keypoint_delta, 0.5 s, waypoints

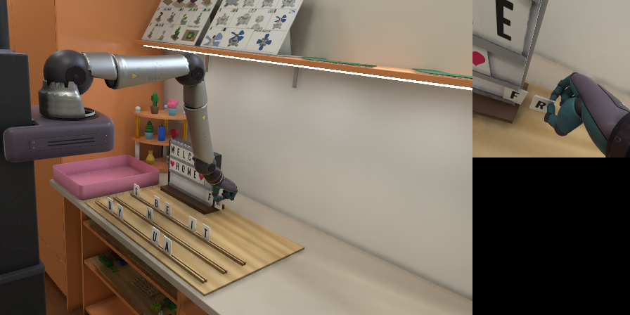R -5 614 1477, -7 97 24, 81 -9 58, 0, tips 18 38 106, 19 52 107, 7 45 63, -10 43 56, -22 42 51. Base. Camera 696, 2 28 96, 100 -8 0

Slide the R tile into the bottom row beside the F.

R499503504495498507495497507t502515491i503487490m500500500r500500500l501499501 B500500500
